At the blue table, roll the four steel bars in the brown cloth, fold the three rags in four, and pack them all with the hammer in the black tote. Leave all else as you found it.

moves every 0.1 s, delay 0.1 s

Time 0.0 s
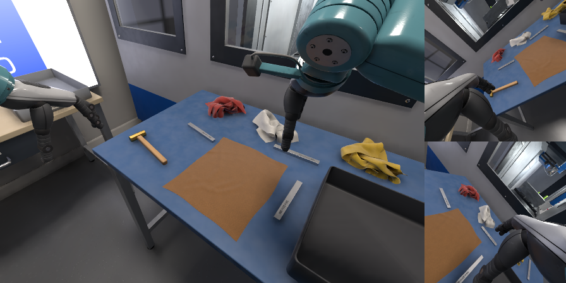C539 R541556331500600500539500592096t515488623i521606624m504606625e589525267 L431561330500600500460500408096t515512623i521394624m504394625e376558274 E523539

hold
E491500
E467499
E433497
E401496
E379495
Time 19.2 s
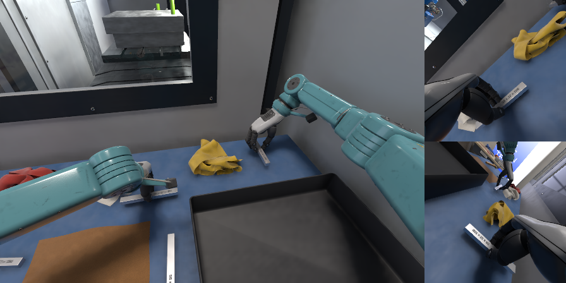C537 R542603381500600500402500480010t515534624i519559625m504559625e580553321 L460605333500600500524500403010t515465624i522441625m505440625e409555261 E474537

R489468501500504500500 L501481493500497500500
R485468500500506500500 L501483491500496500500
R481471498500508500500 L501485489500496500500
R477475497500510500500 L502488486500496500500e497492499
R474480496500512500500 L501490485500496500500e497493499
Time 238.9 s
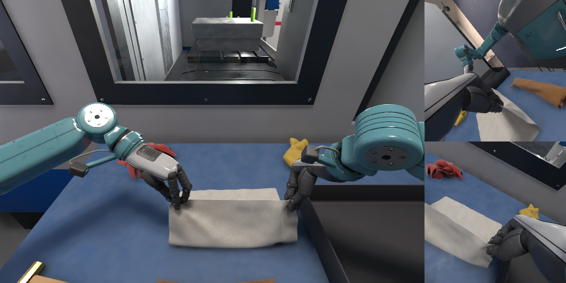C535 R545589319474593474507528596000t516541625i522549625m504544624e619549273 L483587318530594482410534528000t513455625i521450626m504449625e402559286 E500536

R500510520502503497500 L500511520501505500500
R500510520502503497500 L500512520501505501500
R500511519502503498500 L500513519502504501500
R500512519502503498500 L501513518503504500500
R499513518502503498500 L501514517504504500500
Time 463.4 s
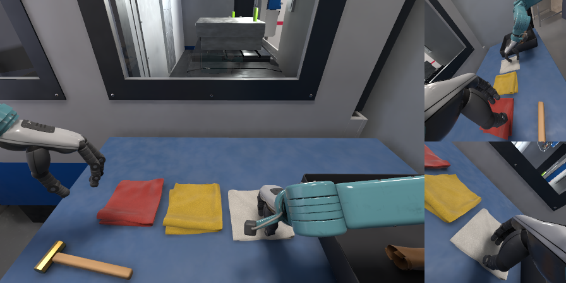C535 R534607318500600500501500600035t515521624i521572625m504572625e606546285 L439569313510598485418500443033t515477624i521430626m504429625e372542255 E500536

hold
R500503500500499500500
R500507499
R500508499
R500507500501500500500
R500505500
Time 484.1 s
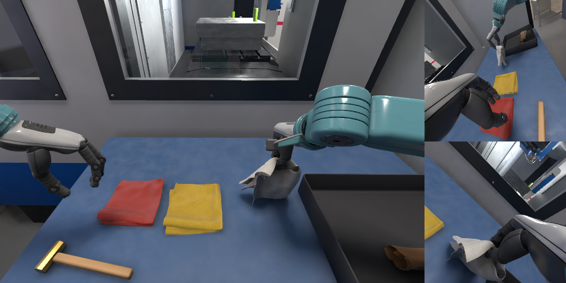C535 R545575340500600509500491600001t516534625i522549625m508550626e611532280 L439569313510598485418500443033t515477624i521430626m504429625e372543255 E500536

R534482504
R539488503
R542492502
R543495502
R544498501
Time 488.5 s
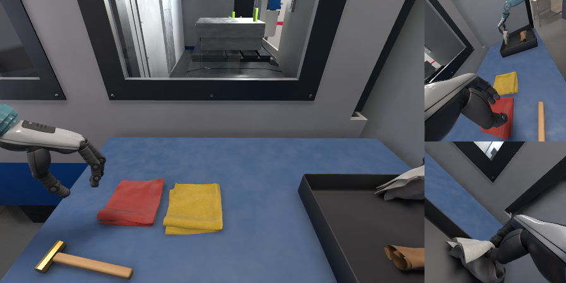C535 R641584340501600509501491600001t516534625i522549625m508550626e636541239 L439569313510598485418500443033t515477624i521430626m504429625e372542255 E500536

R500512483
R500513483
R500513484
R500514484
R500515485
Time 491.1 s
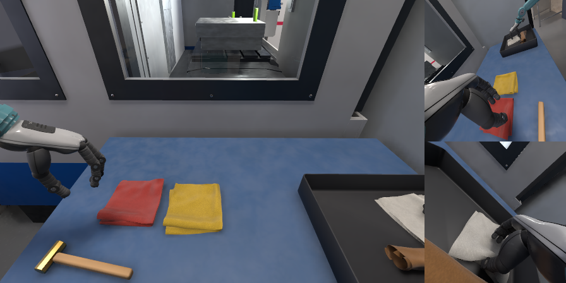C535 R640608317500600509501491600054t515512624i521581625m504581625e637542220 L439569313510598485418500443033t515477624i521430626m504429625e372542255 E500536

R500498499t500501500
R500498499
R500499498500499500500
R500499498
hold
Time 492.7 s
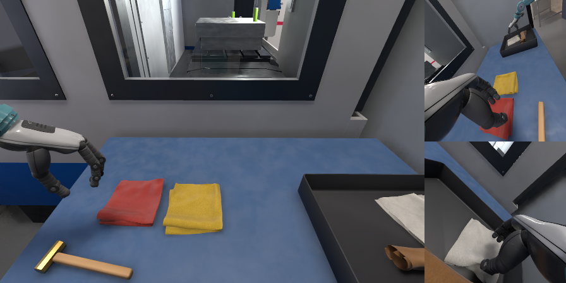C535 R638595316500600509501491600054t515513624i521582625m504581625e637542216 L439569313510598485418500443033t515477624i521430626m504429625e372542255 E500536

R486475505
R486477505
R488481504
R491486503
R493490502
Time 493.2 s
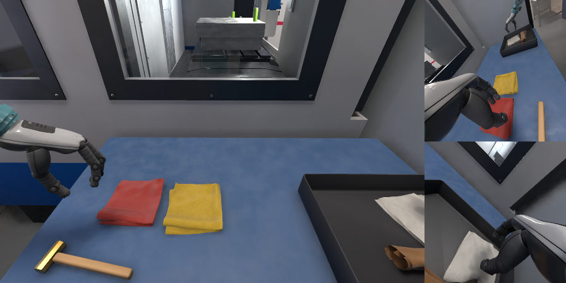C535 R632583318500600509501491600054t515513624i521582626m504581625e637541218 L439569313510598485418500443033t515477624i521430626m504429625e372542255 E500536

R496494501
hold
hold
hold
hold
R493500502500498500500t500503500i500497500m500498501
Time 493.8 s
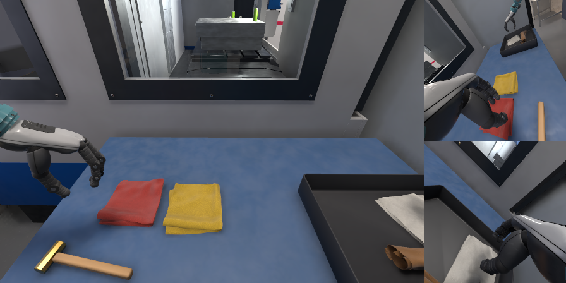C535 R631581319499600509501491600054t515513624i521582626m504581625e637541219 L439569313510598485418500443033t515477624i521430626m504429625e372542255 E500536

R486499503500495500500t500505500i500495500m500496501
R478497505500492500500m500495500
R471496506500490500500t500506499i500496499m500498499
R463495507500488499500t500501500i500499500m500499500
R456494508500486499500t500504500i500496500m500498500
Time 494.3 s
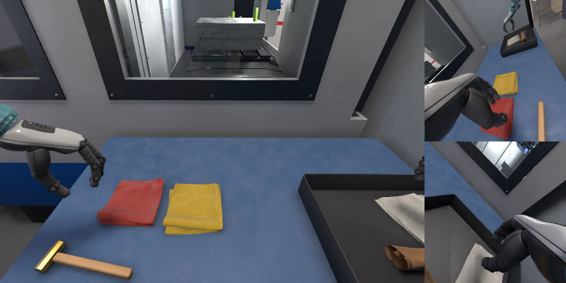C535 R618580321499600508486491599043t515519624i521576625m504577625e637541223 L439569313510598485418500443033t515477624i521430626m504429625e372542255 E500536

R453494509500485500500t500499500i500501500m500499500
R453495509500485501500
R455496509500484500500t500498500
R455497508500484500500
R456499507500484500500e496497527
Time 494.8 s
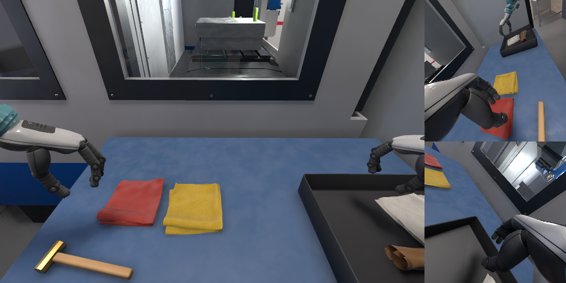C535 R593577326497600508459492591043t515518624i521577625m504576625e636541236 L439569313510598485418499443033t515477624i521430626m504429625e372542255 E500536

R457501506500484500500
R457501506501484501500
R458504505500484501500
R459504505500483500500
R459503505500483500500
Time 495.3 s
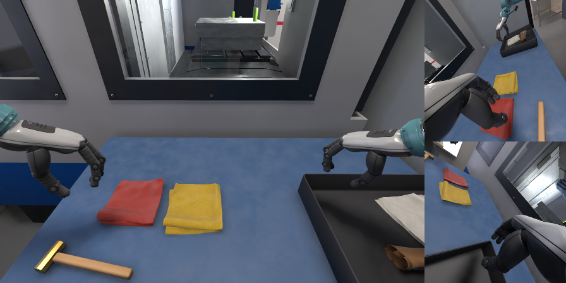C535 R571578329495600507434492574044t515518624i521577625m504576625e632540251 L439569313510598485418499443033t515477624i521430626m504429625e372542255 E500536

R458503504500484501500
R458504504500484501500e484499530
R458504505500484500500e481498532
R458503505500484500500
R459505505500484500500
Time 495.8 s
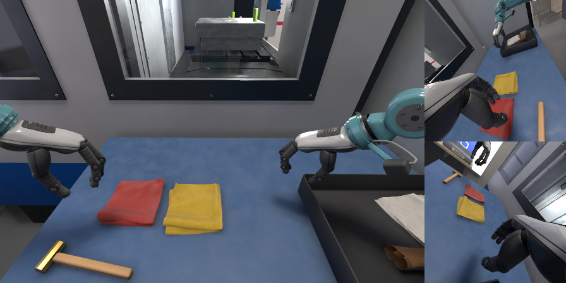C535 R548580331493600504415492552044t515518624i521577625m504576625e623540268 L439569313510598485418499443033t515477624i521430626m504429625e372542255 E500536

R460507504501484500500
R461510504501485500500
R461513503500485501500
R462515503500486500500e472507524
R463518503500487500500e471507522
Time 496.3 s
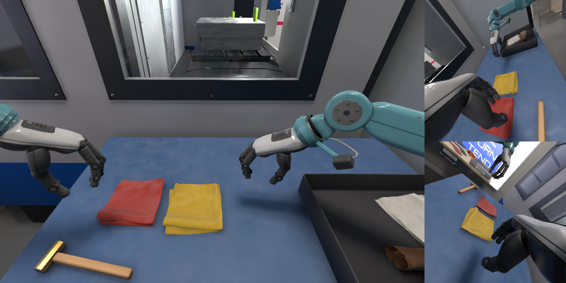C535 R527586333492600502404492526044t515518624i521577625m504576625e609544283 L439569313510598485418499443033t515477624i521430626m504429625e372542254 E500536

R464519503500487500500e470509520
R466521502500488500500
R469521502500489500500
R473521502501491500500
R479521501501493500500
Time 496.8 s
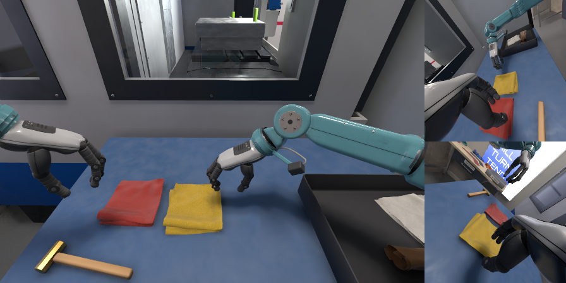C535 R510597335492600500400492505044t515518624i521577625m504576625e593550292 L439569313510598485418499443033t515477624i521430626m504429625e372543255 E500536

R484521501500495500500
R490519501
R495516500
R498512500
R499508500
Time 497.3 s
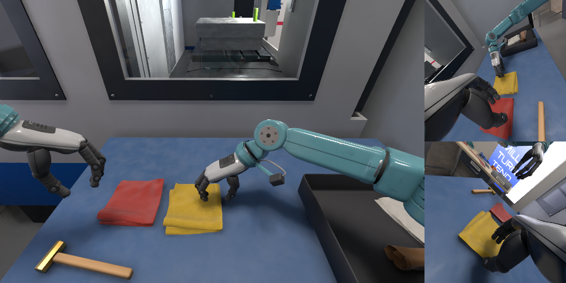C535 R505606335492600500400492500044t515518624i521577625m504576625e588556293 L439569313510598485418500443033t515477624i521430626m504429625e372543255 E500536

R499504500
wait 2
R500500500
R500501500
R500504500
R500507500
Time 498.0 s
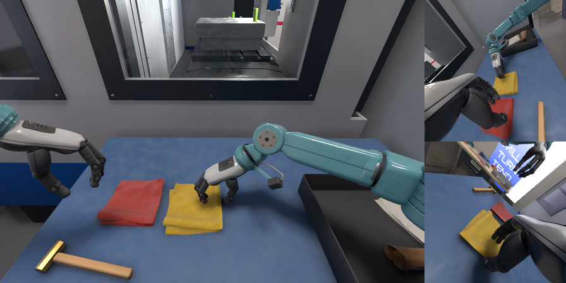C535 R505608335492600500400492500044t515518624i521577625m504576625e587557293 L439569313510598485418500443033t515477624i521430626m504429625e372543255 E500536

R500509500
R500509500e500501500
hold
R500501500
hold
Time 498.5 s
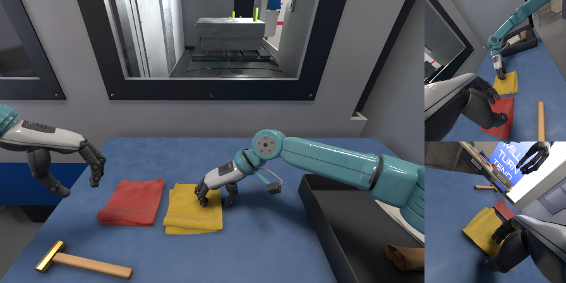C535 R505611335492600500400492500044t515518624i521577625m504576625e587557293 L439569313510598485418500443033t515477624i521430626m504429625e372542255 E500536

hold
R500501500
R500503500
R500504500
R500505500
R500505500
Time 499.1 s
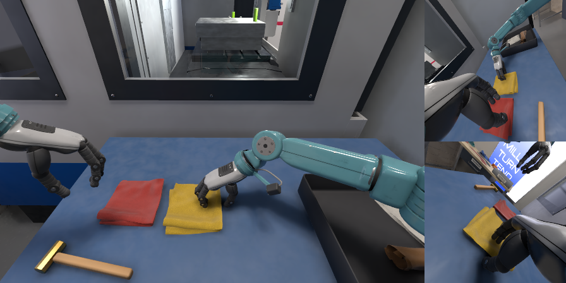C535 R505612335492600500400492501044t515518624i521577625m504576625e587558293 L439569313510598486418500443033t515477624i521430626m504429625e372543255 E500536

hold
R500505500500500500500
hold
R500505499t499499501
hold
hold
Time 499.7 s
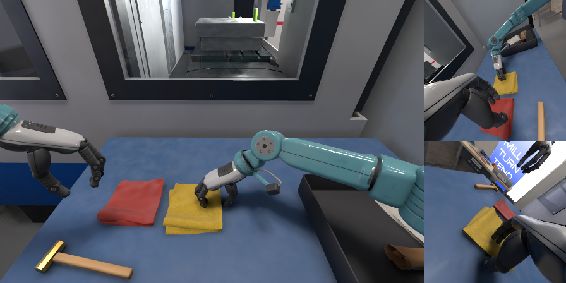C535 R504612335493600500400493501044t515517624i521577625m504576625e587558293 L439569313510598485418500443033t515477624i521430626m504429625e372543255 E500536

R500506500500500500500
R500505500500500498500
R500505500499500497500
hold
hold
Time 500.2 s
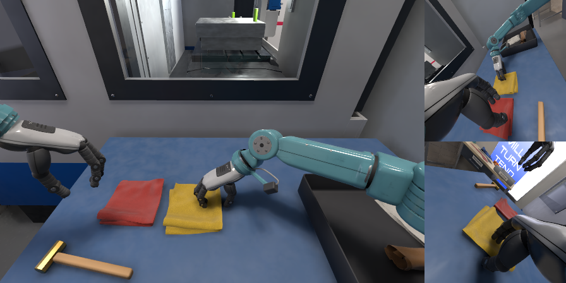C535 R504612335496600500400496501044t515517625i521577625m504576625e585557294 L439569313510598485418500443033t515477624i521430626m504429625e372543255 E500536

hold
Rm500501501
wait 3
Rt500506499i500496500m500495500
R499505500500500501500t500506500
R498505500i500496501m500495500
R497504499500499501500t500505500i500496500m500495500
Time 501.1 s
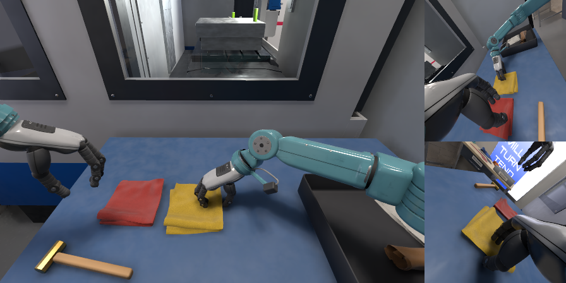C535 R504612335495600500400495501038t515519625i521573625m504572625e585557294 L439569313510598486418500443033t515477624i521430626m504429625e372543255 E500536

R497505499t500506500i500495500m500495500
R497505499500500502500i500494500m500495500
R497505499t500507499m500495500
R496505500499500502500t500507499i500495500m500495500
R496505500t500507500i500494500m500495500
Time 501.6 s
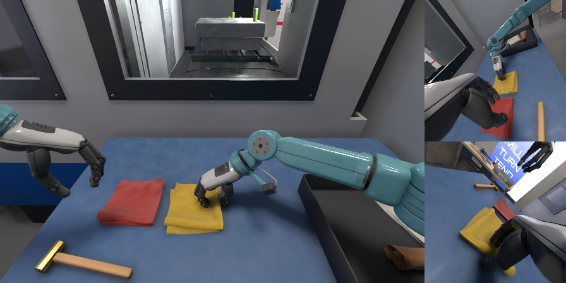C535 R502612335493600500400493501027t515523625i521566625m504564625e585558294 L439569313510598485418500443033t515477624i521430626m504429625e372543255 E500536

R497504499500500502500i500495500m500495500
R497504499t500505500i500495500m500495500
R496505500t500508500i500494500m500495500
Rt500508499i500494500m500495500
R498505499500499501500t500508499i500494500m500495500
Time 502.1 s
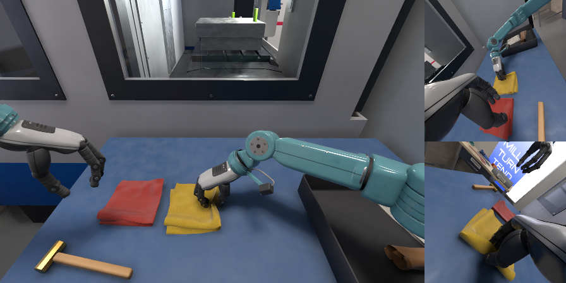C535 R501612335492600500400492501014t515528625i521557626m504557626e584558294 L439569313510598485418500443033t515477624i521430626m504429625e372543255 E500536

Rt500509499i500494500m500494500
R500505500499500501500i500493499m500494499
Rt500509499i500492498m500494499
Rt500503499m500494499
Rt501515496i499492497m500496498
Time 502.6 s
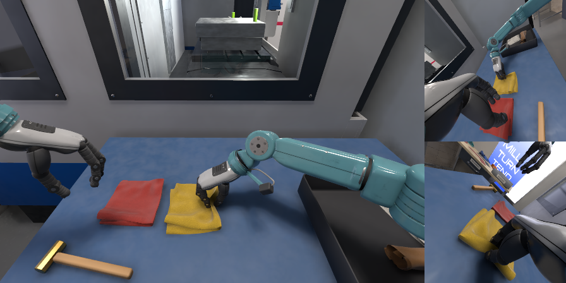C535 R501612335491600500400491500004t515531626i521551626m504550626e584559294 L439569313510598485418500443033t515477624i521430626m504429625e372543255 E500536

R500505499t503527491i498485494m501493496
Rt504536485i498480490m501491494
Ri499480490
hold
hold
Rm501491495
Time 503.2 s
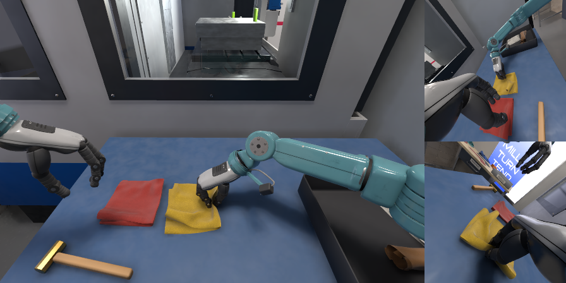C535 R501612335491600500400491500000t516534625i521548625m504549625e584559294 L439569313510598485418500443033t515477624i521430626m504429625e372542255 E500536

R500500500500500500500
hold
R500500499m499490495
R500497499
R499493499
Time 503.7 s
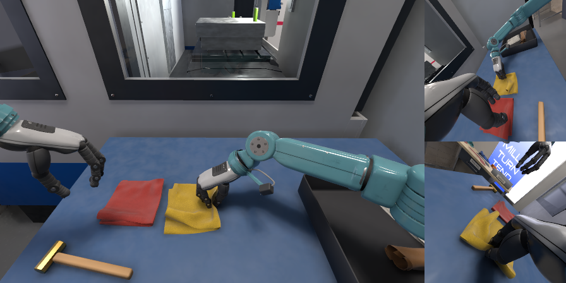C535 R501611335491600500400491500000t516534625i521548625m504549625e584558294 L439569313510598485418500443033t515477624i521430626m504429625e372542255 E500536

R498488500t503533485
R497484500t503534485i497480490
R496481500
R496481500
R496483500m501490495
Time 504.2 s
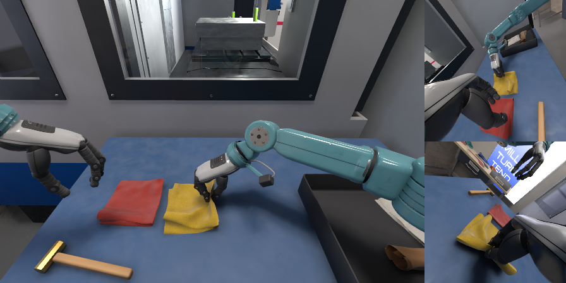C535 R499602335491600500400491500000t516534625i521548625m504549625e584554295 L439569313510598485418500443033t515477624i521430626m504429625e372542255 E500536

R496486500
R496488500
R497492500t503535485
R499496500
Ri497479489
